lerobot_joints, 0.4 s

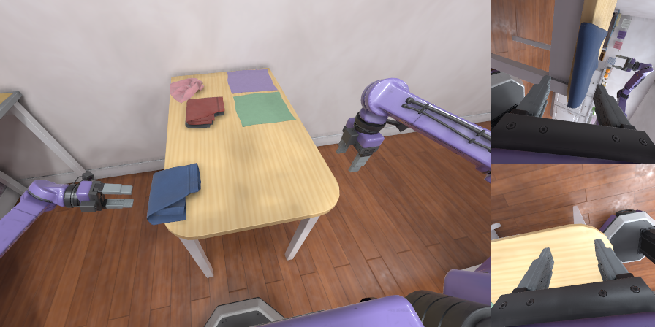R joints 109 76 76 104 -47 -114 -26, 474 -393 920, -1 0 -100, -100 -1 1, 66. L joints 46 60 121 68 116 97 -42, 524 299 816, 1 -94 -34, 1 -34 94, 68. Torso joints 671. Base. Head -10 50. Camera 126 -14 1383, 63 -11 -76, -18 -98 0
{"right_j1.pos": 108.7, "right_j2.pos": 76.0, "right_j3.pos": 75.6, "right_j4.pos": 103.8, "right_j5.pos": -47.1, "right_j6.pos": -113.8, "right_j7.pos": -25.5, "right_grip.pos": 70, "left_j1.pos": 46.0, "left_j2.pos": 60.4, "left_j3.pos": 121.3, "left_j4.pos": 67.5, "left_j5.pos": 116.2, "left_j6.pos": 97.3, "left_j7.pos": -42.3, "left_grip.pos": 73, "t1.pos": 670.9, "forward.pos": 0.0, "left.pos": 0.0, "turn_left.pos": 0.0, "pan.pos": -10.1, "tilt.pos": 49.9}

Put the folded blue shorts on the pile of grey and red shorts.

{"right_j1.pos": 108.7, "right_j2.pos": 76.0, "right_j3.pos": 75.6, "right_j4.pos": 103.8, "right_j5.pos": -47.0, "right_j6.pos": -113.8, "right_j7.pos": -25.6, "right_grip.pos": 70, "left_j1.pos": 45.1, "left_j2.pos": 60.5, "left_j3.pos": 121.7, "left_j4.pos": 70.8, "left_j5.pos": 117.2, "left_j6.pos": 93.7, "left_j7.pos": -39.7, "left_grip.pos": 73, "t1.pos": 670.8, "forward.pos": 0.0, "left.pos": 0.0, "turn_left.pos": 0.0, "pan.pos": -10.1, "tilt.pos": 49.9}
